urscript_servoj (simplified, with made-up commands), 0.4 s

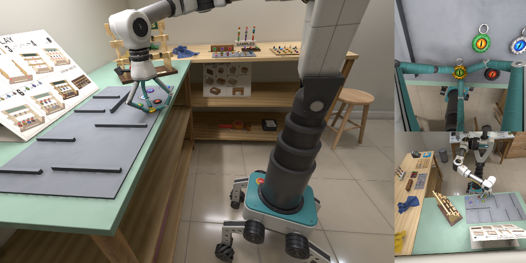R joints 92 7 -101 76 -89 78 -9, 524 120 807, 0 0 -100, -21 -98 0, 28, tips 0 -20 164, 18 11 165, -17 11 165. Torso joints 302. Base. Camera 145 608 1143, 31 -75 -58, -93 -35 -5
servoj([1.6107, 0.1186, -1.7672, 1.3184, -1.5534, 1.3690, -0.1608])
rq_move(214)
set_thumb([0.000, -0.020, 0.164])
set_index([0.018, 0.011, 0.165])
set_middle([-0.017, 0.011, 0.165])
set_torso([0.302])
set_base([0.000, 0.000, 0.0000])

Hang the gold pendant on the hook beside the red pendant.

servoj([1.6571, 0.1265, -1.7370, 1.3378, -1.5203, 1.4139, -0.1555])
rq_move(235)
set_thumb([0.000, -0.001, 0.154])
set_index([-0.005, -0.003, 0.151])
set_middle([0.005, -0.003, 0.151])
set_base([0.000, 0.000, 0.0002])
